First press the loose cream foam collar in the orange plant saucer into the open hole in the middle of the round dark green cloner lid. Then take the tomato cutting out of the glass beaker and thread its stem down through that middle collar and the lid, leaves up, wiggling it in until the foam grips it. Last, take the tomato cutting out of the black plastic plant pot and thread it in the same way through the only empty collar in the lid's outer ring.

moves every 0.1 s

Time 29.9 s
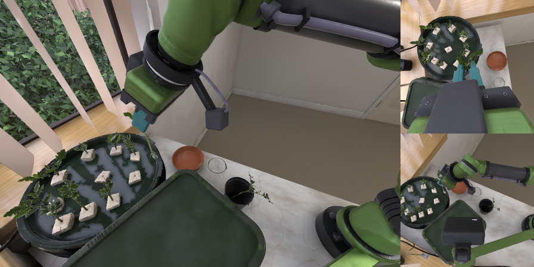C542 R469540305445580523535498594016e575514289

R480497473507468510500
R475500479506474508500
R470503485504480506500
R466506493502488503500
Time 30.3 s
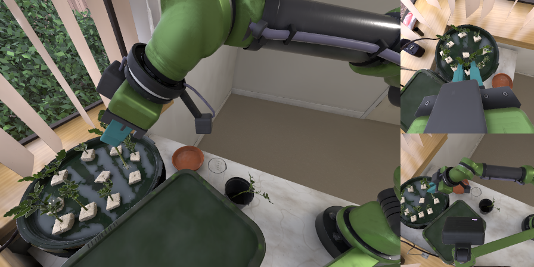C542 R459540298432573508503492600016e574515292

R464509498501495502500
R468511501
R474509501
R482507501
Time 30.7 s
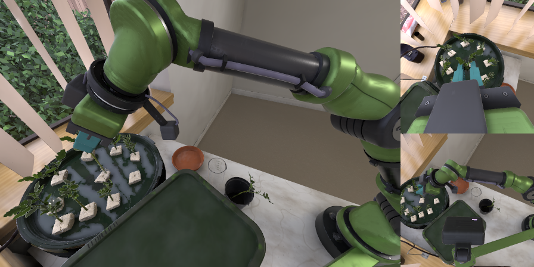C542 R445544297431572505498491600016e560526292

R489506501500500500500
R494503501
hold
R499501500
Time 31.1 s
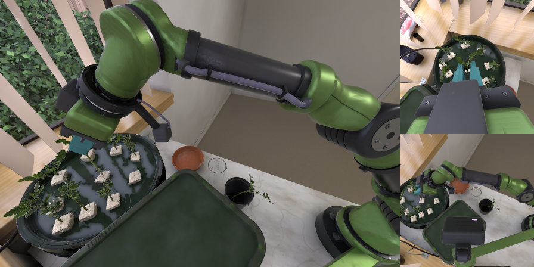C542 R442545298431572505498491600016e556530291

hold
hold
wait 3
R499500501
R499501501
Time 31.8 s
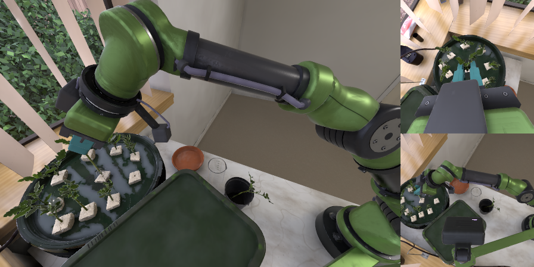C542 R442546298431572505498491600016e555530291

R499503501
R499505500
R500506500
R500507500
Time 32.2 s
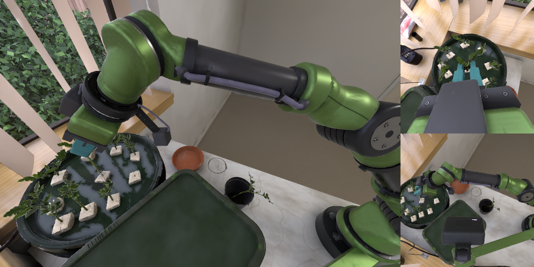C542 R442548298431572505498491600016e556530292

R500507500
R500507500
hold
hold
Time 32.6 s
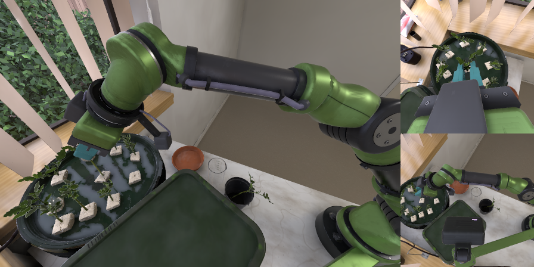C542 R442550298431572505498491600016e557529292

R500500500
hold
hold
R499502500
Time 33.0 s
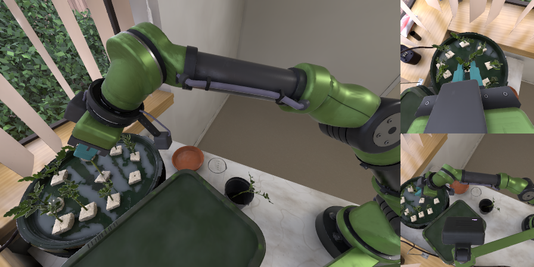C542 R442550298431572505498491600016e557529292

R499505500499500499500
R499507501
R499509501499500499500
R499509500501500499500
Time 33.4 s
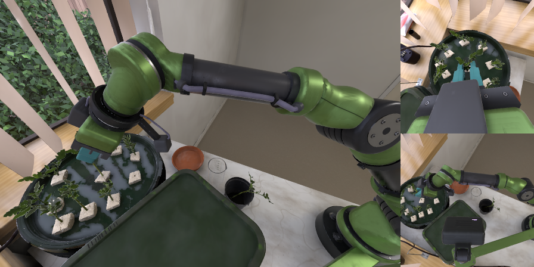C542 R441553298432573504498493600016e556530293

R499509499502500499500
R499509499
R499509500500500499500
R500509501499500499500
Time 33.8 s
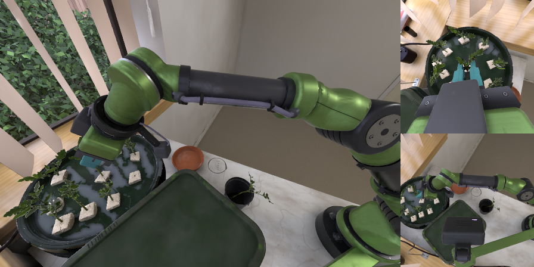C542 R441557298433574505498491600016e556530293

R500510501498500499500
R500509500500500500500e501501506
R500509499502500500500
R500509499
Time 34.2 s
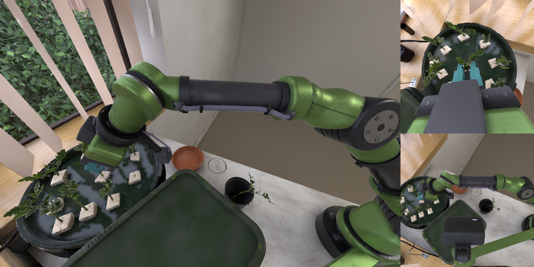C542 R441561298433574506498491600016e556530295

R500509500500500500500
R500509501499500500500
R500509500
R500506500
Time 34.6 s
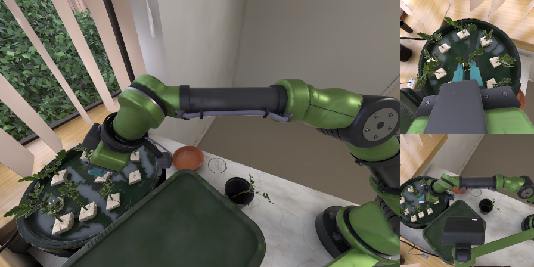C542 R441565298433574505498492600016e557530296

hold
hold
hold
R499502500
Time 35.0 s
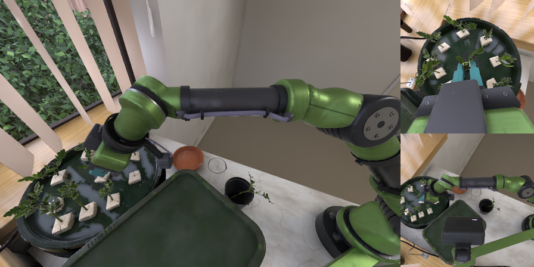C542 R441565298433574505498492600016e557530296

R499503500
R499504500
hold
hold
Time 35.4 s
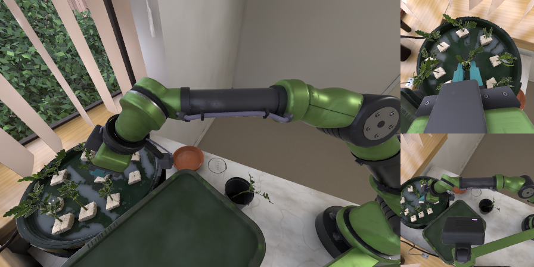C542 R441566298433574505498491600016e557530296

hold
hold
R499501499500500500531
hold
hold
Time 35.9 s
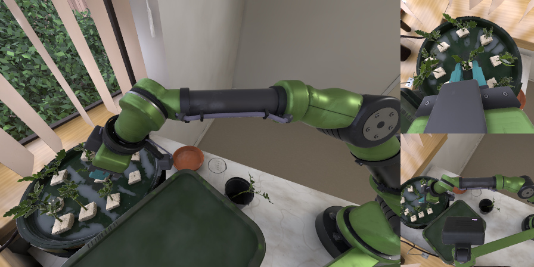C542 R441566298434575505498491600033e557530296

R499500500
hold
hold
hold
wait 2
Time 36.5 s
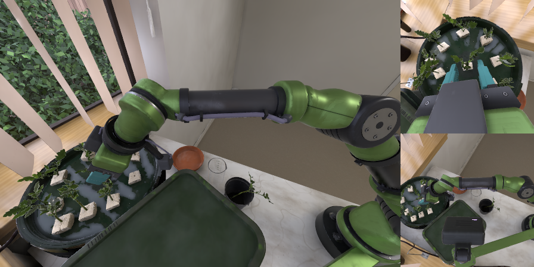C542 R441566298433574505498491600047e557530296

hold
R501499500
R505495500
R509489499
R516481499
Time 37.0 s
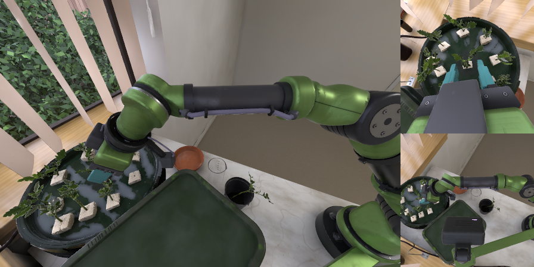C542 R443564298433574505498491600047e559528296

R523474499
R528470498
R528470498
R522476498
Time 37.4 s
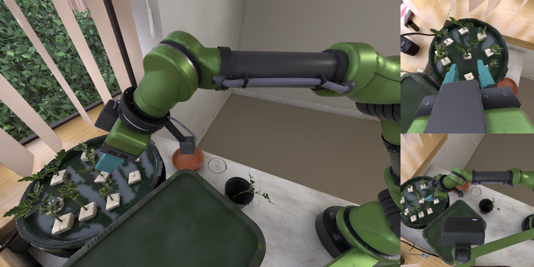C542 R454552297433574505498491600047e569519295

R514485499
R506494500
R502498500
R500500500
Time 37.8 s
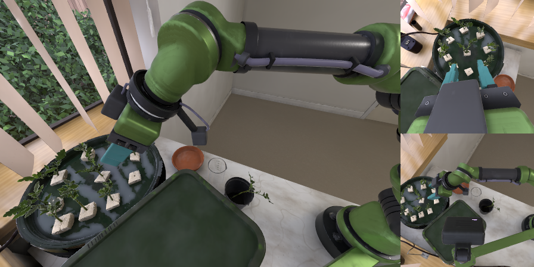C542 R458547297433574505498491600047e573516295

hold
hold
R503500503499503499500
R506499507498508498500
R512498512497516496500
